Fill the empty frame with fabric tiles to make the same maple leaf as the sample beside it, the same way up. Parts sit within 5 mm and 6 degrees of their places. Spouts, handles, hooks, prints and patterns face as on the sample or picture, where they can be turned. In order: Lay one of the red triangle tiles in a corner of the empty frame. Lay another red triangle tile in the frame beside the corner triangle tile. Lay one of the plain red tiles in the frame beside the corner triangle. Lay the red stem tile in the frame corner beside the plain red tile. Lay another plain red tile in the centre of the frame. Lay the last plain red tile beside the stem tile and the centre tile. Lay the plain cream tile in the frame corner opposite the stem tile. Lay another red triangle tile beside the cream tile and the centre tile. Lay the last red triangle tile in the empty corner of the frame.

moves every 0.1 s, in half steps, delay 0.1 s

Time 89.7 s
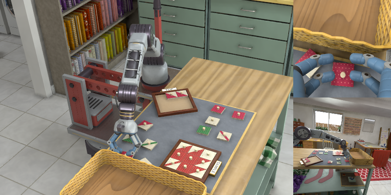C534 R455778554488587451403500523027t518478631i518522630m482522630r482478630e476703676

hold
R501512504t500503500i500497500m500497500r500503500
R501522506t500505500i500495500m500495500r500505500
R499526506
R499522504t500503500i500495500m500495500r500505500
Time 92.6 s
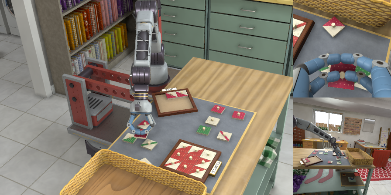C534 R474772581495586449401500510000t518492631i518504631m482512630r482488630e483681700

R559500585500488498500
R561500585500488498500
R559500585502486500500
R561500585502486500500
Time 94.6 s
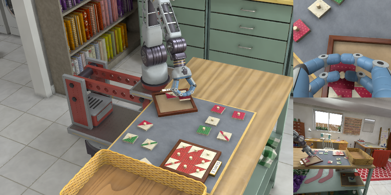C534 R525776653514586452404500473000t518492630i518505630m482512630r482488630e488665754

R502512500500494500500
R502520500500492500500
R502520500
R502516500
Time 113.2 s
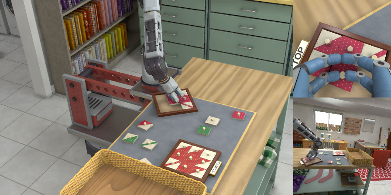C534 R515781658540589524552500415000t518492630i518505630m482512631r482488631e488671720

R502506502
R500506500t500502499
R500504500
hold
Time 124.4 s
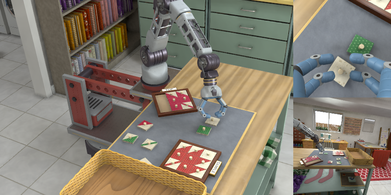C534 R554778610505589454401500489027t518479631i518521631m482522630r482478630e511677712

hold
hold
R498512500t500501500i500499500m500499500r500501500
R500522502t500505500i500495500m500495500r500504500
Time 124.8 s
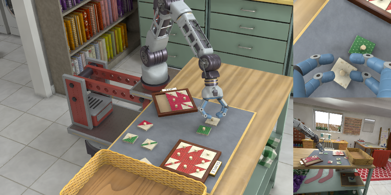C534 R555778610505588454401500489027t518479631i518521631m482522630r482478630e511678712

R500526502r500505500
R500520502i500495500m500495500
R500516500t500503500i500495500m500495500r500505500
R500508500i500495500m500495500r500505500
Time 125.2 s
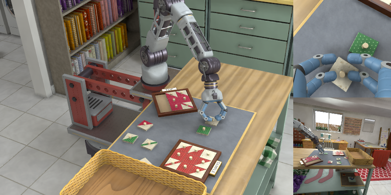C534 R554783610505588453401500489018t518483631i518517631m482517630r482482630e512679711

R500504500t500503500i500495500m500495500
Rt500503500i500495500m500495500r500505500
Rt500504500i500495500m500495500r500505500
Rt500504500i500495500m500501500r500499500
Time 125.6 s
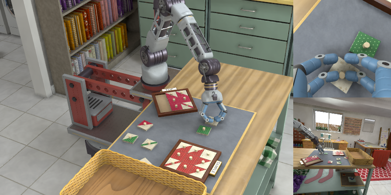C534 R555784610505588453401500489009t518486631i518511631m482512631r482487630e513679710

Rt500504500i500495500r500499500
Rt500504500i500496500
Rt500504500i500497500
Rt500505500
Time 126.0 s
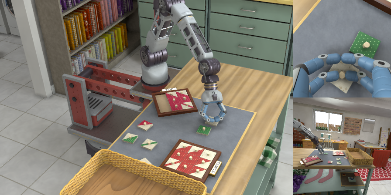C534 R555784610505588454401500489000t518491631i518506631m482513631r482486631e513679710

Rt500501498i500497498m500497499r500503499
R500492500i500496497m500496498r500504498
R500482500t500501497i500495497m500495498r500505498
R498468502t500502499
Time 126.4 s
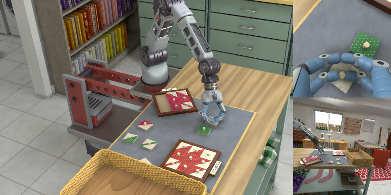C534 R555783610505588454401500489000t518492631i518505631m482512630r482487631e512679710

R493458507500498500500
R475456524500492500500
R456464540500484500500
R438478557500478498500
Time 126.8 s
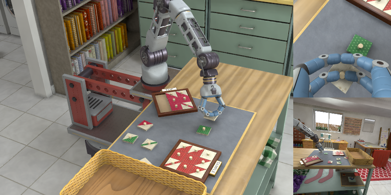C534 R552775612506588454401500487000t518492631i518505630m482512630r482488630e509676715

R426492567502476500500
R421498572502474500500
R423502573502474500500
R423500573500474500500
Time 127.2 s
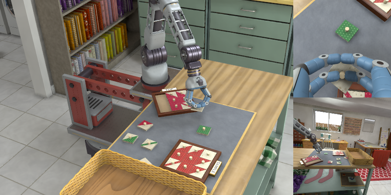C534 R538772626514588456405500470000t518492631i518505630m482512630r482488630e498669729

R423500573500472500500
R421500572502472500500
R423502573502472500500
R423504573502474500500
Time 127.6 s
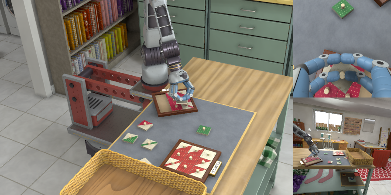C534 R521772641523588459412500452000t518492631i518505630m482512630r482488630e490665745

R423508573500474500500t500501499i500497499
R428514568500474500500
R438516557500476502500i500497498
R458516539502484502500
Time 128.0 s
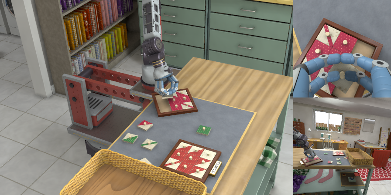C534 R505774657531588464423501437000t518492631i518504631m482512630r482488630e487665757

R477512522502492502500
R490508508
hold
hold
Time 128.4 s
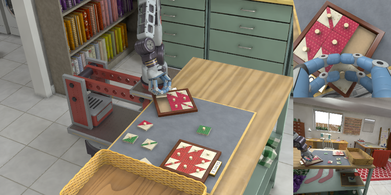C534 R498776662532588466428500431000t518492631i518504630m482512630r482488630e487665759

R500500500i500498499
R500502500500498500500
R502510502500494500500
R502518502500490500500
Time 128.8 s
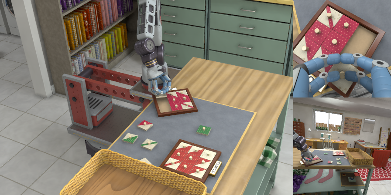C534 R498777662532589467429500430000t518492631i518504630m482512630r482488630e487665759

R502520502
R500516500
R500512502
R501510504
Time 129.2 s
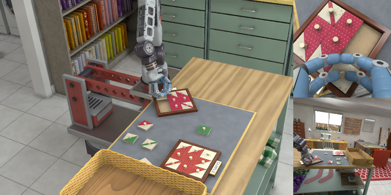C534 R499781663534589468431500427000t518492631i518504630m482512630r482488630e487665756

R502508502
R502506500
R500504500
hold
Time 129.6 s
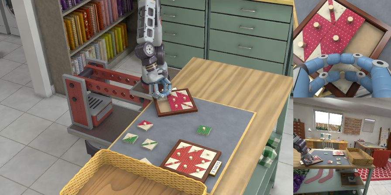C534 R499782663534589468431500427000t518492631i518504630m482512630r482488630e487665755

Rt500501499
hold
Ri500499499m500497499
R500500500t500497499i500504499m500500499r500500499
R500498500t500490501i500512500m500505500r500495500
Rt500486500i500518500m500509500r500491500
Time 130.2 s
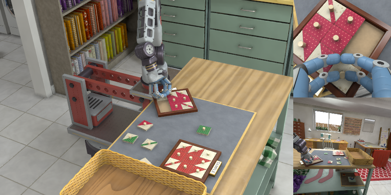C534 R499782663534589468431500427000t518490630i518506630m482512630r482487630e487665755

R500496500t500489501i500515501m500509501r500491501
R500492500
R500486498t500499500r500498500
R498478491500502500500i500501500m500501500
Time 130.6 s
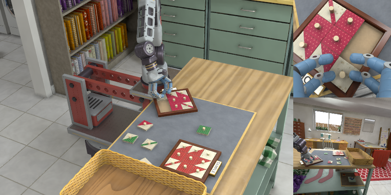C534 R499781663534589468431500427029t518477631i518522631m482521631r482479631e487665755

R492472480500506500500
R482476454500512500500t500501500i500499500
R474484426500518498500
R465492406500524500500
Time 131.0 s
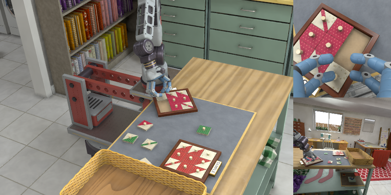C534 R496776656532589466427500432028t518478631i518522631m482521631r482479630e487665755

R463498397500528500500
R461500395500528500500
R459500394498528500500
R459500394498530502500
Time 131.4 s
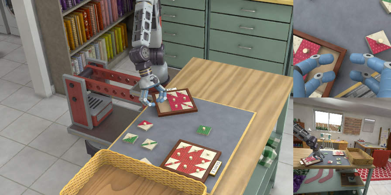C534 R488775634525589461415501447027t518479631i518521631m482522631r482479630e484666739

R461504397498530502500
R464508403498526500500
R468510414498522500500
R477510441500516502500
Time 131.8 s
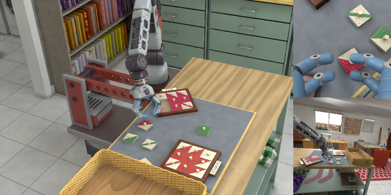C534 R479776613517588456406501465027t518479631i518521631m482522631r482479630e482671722

R488508469500510502500
R496504489
hold
hold
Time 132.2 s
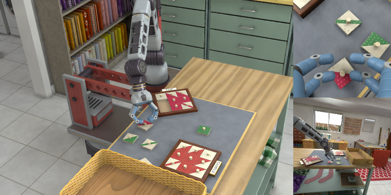C534 R477778606513589455404500471027t518479631i518521631m482522631r482479630e481673715

hold
hold
R500512502t500502500i500498500m500498500r500502500
R500522502t500505500i500495500m500495500r500505500
R500526502
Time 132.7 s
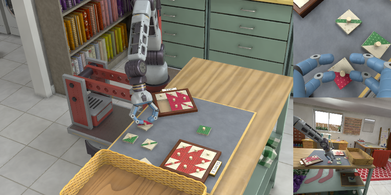C534 R477779607513588455404500471025t518479631i518521631m482521631r482480630e481674715

R500522502t500504500i500495500m500495500r500505500
R500516502t500503500i500495500m500495500r500505500
R500508500i500495500m500495500r500505500
Rt500503500i500495500m500495500r500505500
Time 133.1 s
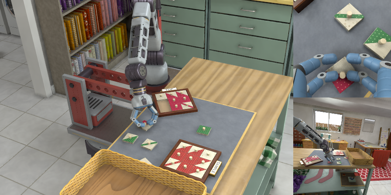C534 R477783607513588455404500471014t518485631i518515631m482515631r482485631e480674713

Rt500503500i500495500m500495500r500505500
Rt500504500i500495500m500500499r500499500
Rt500504500i500495500m500500499r500499500
Rt500504500i500495500
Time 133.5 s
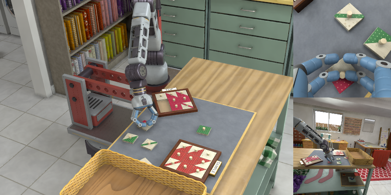C534 R477783607513588455404500471005t518488631i518509631m482513631r482487631e480675712

Rt500504500i500496500
Rt500504500i500497500
Rt500504500
Rt500501498i500497498m500498499r500503498
R500492500m500497499r500504498
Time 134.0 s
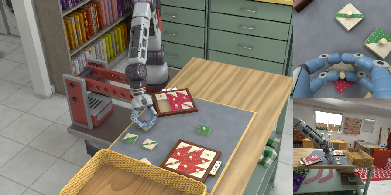C534 R477784607513588455404500471000t518493632i518506631m482513630r482487631e480675712

R500482500t500501498i500495497m500496499r500505498
R500468502
R503458507500504500500
R510458522500512500500
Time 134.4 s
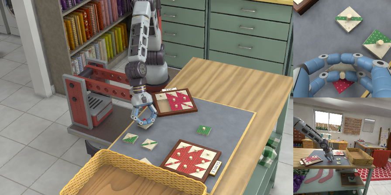C534 R477780607513588455404500471000t518492630i518505630m482512631r482488630e481674714

R517466538500518500500
R525480552500526500500
R529492563500532500500
R532498567500532500500
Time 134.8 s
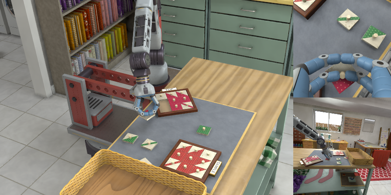C534 R480773614508588454401500484000t518492630i518504630m482512631r482488630e484670725

R532500567500532500500
R530500567500534500500
R530500567500534500500
R530502567500534500500i500497499
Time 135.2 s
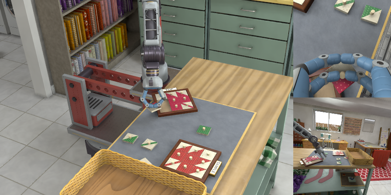C534 R487772629497588453400500508000t518492630i518504630m482512631r482488630e487666738

R530506567500534500500
R529512563500532500500
R524516554500528500500i500497498m500496498
R517516538500520500500
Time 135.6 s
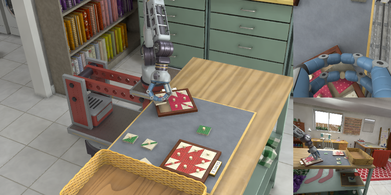C534 R493774643485588455405500531000t518492631i518505631m482512631r482488630e488665748

R510512520500512500500t500501499
R502506509i500498498
hold
hold
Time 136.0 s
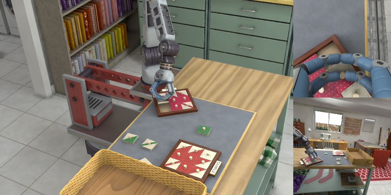C534 R495776648481588456409500540000t518492631i518504630m482512631r482488630e489665750

hold
R504508501
R506516501
R506518501
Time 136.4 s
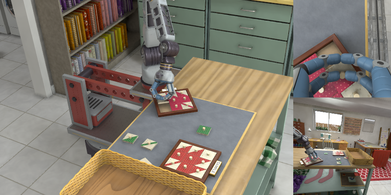C534 R496777649481588456409500540000t518492630i518505630m482512631r482488630e489665750

R502514500502502500500
R500512500
R500512500
R500510502
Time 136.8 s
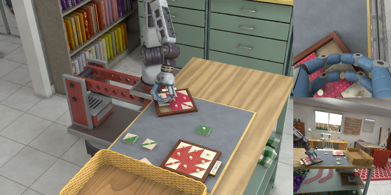C534 R496780649480588457409500541000t518492630i518505630m482512631r482488630e490665747

R501508504
R502506502
R502506500
hold
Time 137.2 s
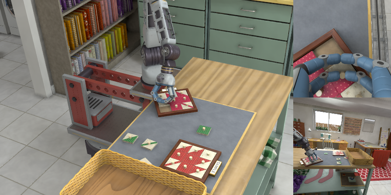C534 R496782649480588457409500541000t518492630i518505630m482512631r482488630e490665746

R500502500
hold
hold
R500500500t500500499i500500499m500498499r500502499
R500498500t500494500i500507501m500502500r500497500
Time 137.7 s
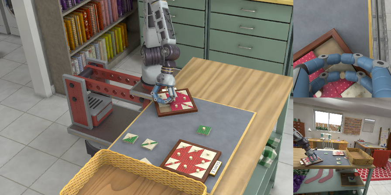C534 R496782649481588457409500541000t518492630i518505630m482512630r482488630e490665746

Rt500488501i500515501m500507500r500492500
R500496500t500487501i500517501m500509500r500491500
R500492500i500512500
R500486498
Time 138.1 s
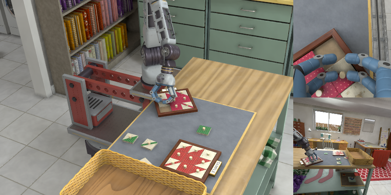C534 R496782649480588457409500541019t518481631i518516631m482517630r482482630e490665746

R498476491
R496472481t500501500
R489476453498502500500
R482484423
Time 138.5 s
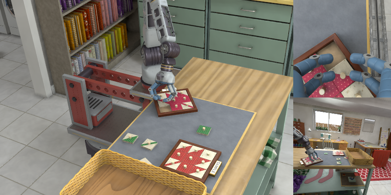C534 R496777647480588457409500541028t518478631i518522631m482522631r482479631e489665748

R478492402498502500500
R476498393498504502500
R476500392
R476500392498504502500
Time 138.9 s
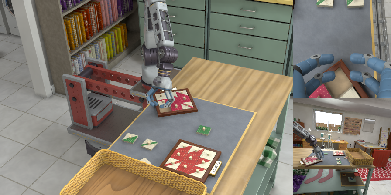C534 R491775628480588457410500543027t518479631i518522630m482522631r482479631e491667733

R474500391
R477500390498502502500
R477498390498504502500
R476500392
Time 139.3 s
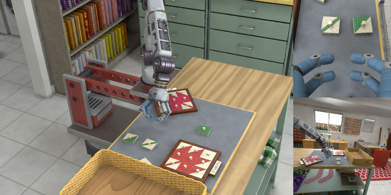C534 R486775605478587457411500545027t518479631i518522630m482522631r482479631e491674714

R474500391496504499500
R476500392
R475500389498502502500
R474500391498504502500
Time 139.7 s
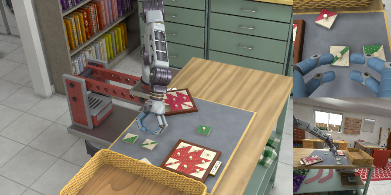C534 R482775584477587456412500547027t518479631i518522630m482522631r482479631e490684696

R476500392498504502500
R476502392496504501500
R477508398
R481510411498502502500
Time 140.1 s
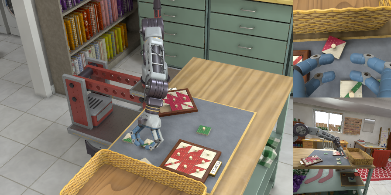C534 R476775558475586456413500550027t518479631i518522630m482522631r482479631e489700678

R487508439
R492506466
R497500485
hold
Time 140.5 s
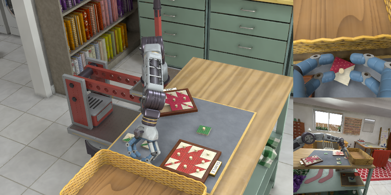C534 R472777544474586456414500551027t518479631i518522630m482522631r482479631e488715666

hold
hold
R500512500t500504500i500497500m500496500r500503500
R500524498t500505500i500495500m500495500r500505500
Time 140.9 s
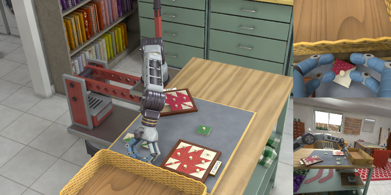C534 R472778544474586456414500551027t518479631i518522630m482522631r482479631e488716666

R500528498m500495500
R500520500t500503500i500495500m500495500r500505500
R500514500t500502500i500495500m500495500r500505500
R500508500t500503500i500495500m500495500r500505500
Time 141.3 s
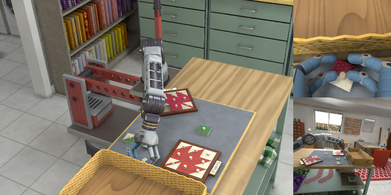C534 R472782543474586456414500551018t518484631i518517630m482516631r482483631e488717665

Rt500503500i500495500m500495500r500505500
Rt500504500i500495500m500495500r500505500
Rt500504500i500495500m500500499r500500499
Rt500504499i500495500m500500499r500499499
